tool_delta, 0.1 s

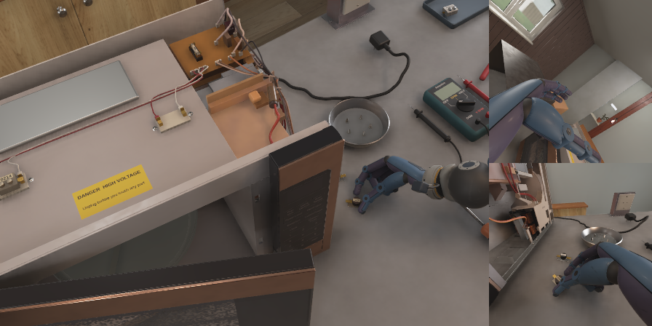R 185 1024 621, -70 70 -15, -21 0 98, 15, tips 17 18 145, 16 60 141, 6 35 77, -9 31 69. L -128 400 48, -26 -9 96, 97 -5 25, 116, tips 15 27 139, 23 -111 142, 6 -111 142, -11 -111 137. Camera 1037, -5 82 58, 100 6 0

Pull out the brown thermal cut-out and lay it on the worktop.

R500500500500500500498t498500499i499505501m500500502r500500502 L500500500500500500500
